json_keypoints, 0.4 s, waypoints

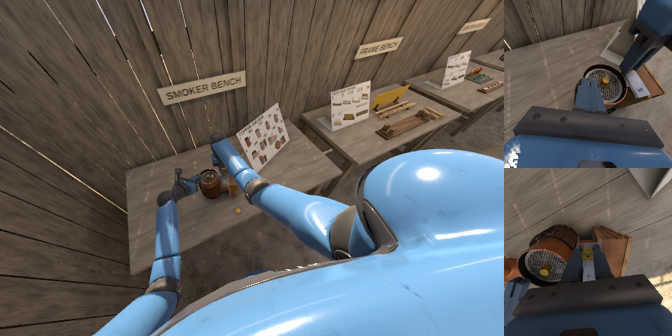R 662 -129 172, 0 0 -100, -23 -97 0, 23. L 663 11 188, 64 -58 -50, -67 -74 0, 3. Base. Head -25 52. Camera 98 -32 904, 56 -26 -79, -42 -91 0
{"right": {"points": [661.8, -128.9, 291.8, 666.8, -107.9, 171.8, 657.0, -150.0, 171.8]}, "left": {"points": [586.5, 81.5, 247.5, 655.6, 2.9, 187.6, 671.0, 19.8, 187.6]}, "base": [0.0, 0.0, 0.000], "head": [-0.437, 0.910]}

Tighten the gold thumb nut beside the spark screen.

{"right": {"points": [661.9, -128.3, 291.3, 670.8, -123.9, 171.3, 652.8, -133.0, 171.3]}, "left": {"points": [586.6, 81.5, 246.1, 654.1, 1.8, 185.5, 671.7, 21.1, 185.5]}, "base": [-0.3, 0.2, -0.001]}
